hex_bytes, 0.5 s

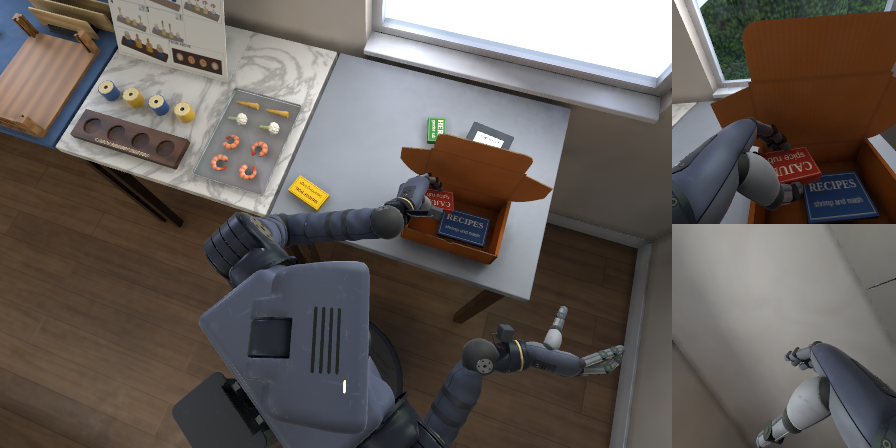R 443 920 98, 77 18 61, 63 -31 -71, 96, tips 15 -12 123, 21 106 124, 4 106 125, -13 107 122, -28 104 102. L 183 1029 436, 57 82 4, -10 12 -99, 47, tips 16 -16 125, 23 -75 125, 6 -81 125, -10 -43 56, -22 -41 51. Base. Camera 2010, -6 94 34, 100 7 0

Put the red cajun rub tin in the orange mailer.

800800800800800800000800800800800800800800800800800800800800800800AAA8F8A68664802A45A9E7FF82480B80A7E87FB8087F980B800800800800800800800800800
